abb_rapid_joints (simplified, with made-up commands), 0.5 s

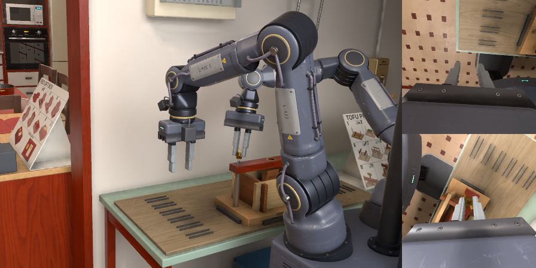R joints -17 51 40 77 -30 74 -61, 415 124 1015, -14 21 -97, 84 55 0, 16. L joints 0 -2 -18 108 -21 69 -12, 334 377 1033, 0 0 -100, -1 -100 0, 37. Torso joints 500. Base. Camera -591 919 1402, 81 -53 -25, -53 -84 5
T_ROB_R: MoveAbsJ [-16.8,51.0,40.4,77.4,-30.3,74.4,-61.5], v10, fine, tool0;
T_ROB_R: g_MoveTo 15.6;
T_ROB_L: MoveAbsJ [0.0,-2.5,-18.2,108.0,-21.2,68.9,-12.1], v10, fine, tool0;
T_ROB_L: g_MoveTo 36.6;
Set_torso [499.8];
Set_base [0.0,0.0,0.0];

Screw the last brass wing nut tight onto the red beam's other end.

T_ROB_R: MoveAbsJ [-16.4,51.4,40.0,78.3,-30.7,73.1,-61.5], v20, fine, tool0;
T_ROB_R: g_MoveTo 0.0;
Set_base [-0.1,0.0,0.0];
